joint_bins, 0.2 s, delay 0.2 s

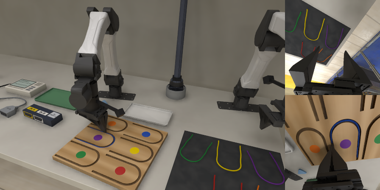R joints 1 9 118 54 90 106, 363 -254 24, 0 1 -100, 96 -27 0, 0. L joints 0 22 73 81 89 3, 398 295 143, 6 -1 -100, -5 100 -2, 75. Camera 945 -10 522, -86 -15 -49, -17 99 0

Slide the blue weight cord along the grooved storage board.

122 128 129 127 124 121 0 128 128 128 128 128 128 255
